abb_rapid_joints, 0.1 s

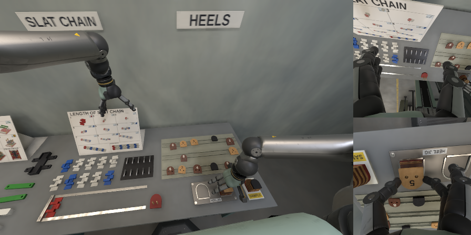R joints 80 69 -115 135 -66 -26 63, 292 -296 869, -1 1 -100, 4 100 1, 43, tips 0 -31 144, 23 78 145, 0 29 146, -23 84 143. L joints 122 21 -128 71 -75 36 -135, 640 221 1147, 0 0 -100, 0 -100 0, 126, tips 0 76 145, 23 -74 147, 0 -74 147, -23 -74 147. Torso joints 811. Base. Camera 137 -13 1541, 71 -10 -69, -14 -99 0
T_ROB_R: MoveAbsJ [79.9,69.4,-114.9,135.0,-66.3,-25.6,62.9], vmax, fine, tool0;
T_ROB_R: g_MoveTo 42.8;
T_ROB_R: Set_thumb [0.0,-31.5,144.5];
T_ROB_R: Set_index [23.0,78.4,145.2];
T_ROB_R: Set_middle [0.0,29.0,146.0];
T_ROB_R: Set_ring [-23.0,83.8,143.2];
T_ROB_L: MoveAbsJ [121.6,20.6,-128.2,71.2,-75.3,35.9,-134.7], vmax, fine, tool0;
T_ROB_L: g_MoveTo 126.1;
T_ROB_L: Set_thumb [0.0,75.7,144.9];
T_ROB_L: Set_index [23.0,-74.1,146.5];
T_ROB_L: Set_middle [0.0,-74.1,146.5];
T_ROB_L: Set_ring [-23.0,-74.1,146.5];
Set_torso [810.7];
Set_base [0.0,0.0,0.0];

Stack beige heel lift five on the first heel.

T_ROB_R: MoveAbsJ [79.0,69.2,-115.1,134.2,-65.3,-26.1,61.9], vmax, fine, tool0;
T_ROB_R: g_MoveTo 28.1;
T_ROB_R: Set_thumb [0.0,-14.9,140.4];
T_ROB_R: Set_index [23.0,78.7,145.0];
T_ROB_R: Set_middle [0.0,6.0,139.4];
T_ROB_R: Set_ring [-23.0,88.5,140.0];
T_ROB_L: MoveAbsJ [121.5,20.5,-128.2,71.1,-75.3,35.9,-134.8], vmax, fine, tool0;
Set_base [0.0,0.1,0.0];
